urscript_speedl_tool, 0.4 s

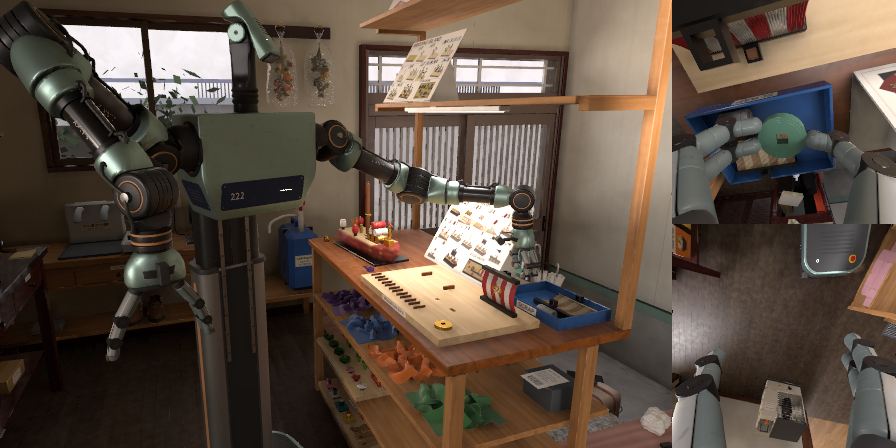R -284 350 690, 0 100 0, 78 0 62, 126, tips 0 -75 146, 12 74 147, -12 74 147. L 558 487 1339, 9 100 1, -7 -1 100, 42, tips 0 29 129, 12 -29 130, -12 -30 131. Base. Camera 593, 0 24 97, 100 1 0

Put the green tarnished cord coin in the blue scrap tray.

speedl(in_tool([0.000, 0.000, 0.000, 0.00, 0.00, 0.00]), a=5) # right
rq_move(0) # right
set_thumb([0.000, 0.000, 0.000]) # right
set_index([0.000, 0.000, 0.000]) # right
set_middle([0.000, 0.000, 0.000]) # right
speedl(in_tool([-0.016, 0.023, 0.091, -0.06, -0.15, -0.55]), a=5) # left
rq_move(201) # left
set_thumb([0.000, 0.002, 0.002]) # left
set_index([0.000, 0.000, 0.000]) # left
set_middle([0.000, 0.000, 0.000]) # left
set_base([0.000, 0.000, 0.000])
